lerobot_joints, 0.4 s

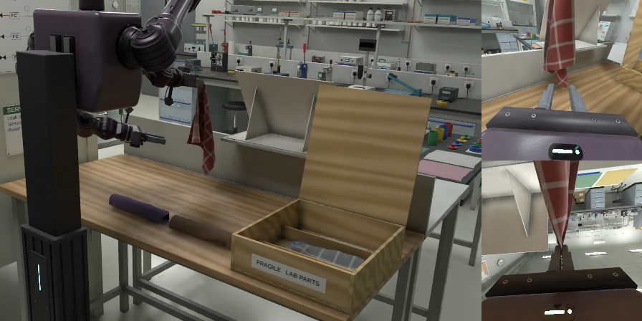R joints 125 -17 -130 109 -84 -47 49, 556 16 1286, 98 -1 -19, 1 100 0, 2. L joints 37 62 -103 115 41 -6 47, 439 97 1068, 76 -60 -24, -62 -79 0, 30. Torso joints 941. Base. Camera -943 -1225 1544, 79 55 -28, 58 -82 4
{"right_j1.pos": 125.1, "right_j2.pos": -16.7, "right_j3.pos": -130.2, "right_j4.pos": 108.8, "right_j5.pos": -84.0, "right_j6.pos": -46.5, "right_j7.pos": 48.7, "right_grip.pos": 2, "left_j1.pos": 37.2, "left_j2.pos": 62.3, "left_j3.pos": -103.4, "left_j4.pos": 115.3, "left_j5.pos": 40.9, "left_j6.pos": -6.1, "left_j7.pos": 46.5, "left_grip.pos": 27, "t1.pos": 940.9, "forward.pos": 0.0, "left.pos": 0.0, "turn_left.pos": 0.0}

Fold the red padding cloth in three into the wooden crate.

{"right_j1.pos": 125.1, "right_j2.pos": -16.7, "right_j3.pos": -130.2, "right_j4.pos": 108.9, "right_j5.pos": -83.9, "right_j6.pos": -46.6, "right_j7.pos": 48.7, "right_grip.pos": 0, "left_j1.pos": 37.2, "left_j2.pos": 62.3, "left_j3.pos": -103.4, "left_j4.pos": 115.3, "left_j5.pos": 40.9, "left_j6.pos": -6.1, "left_j7.pos": 46.5, "left_grip.pos": 27, "t1.pos": 940.9, "forward.pos": -0.1, "left.pos": -0.1, "turn_left.pos": 0.0}
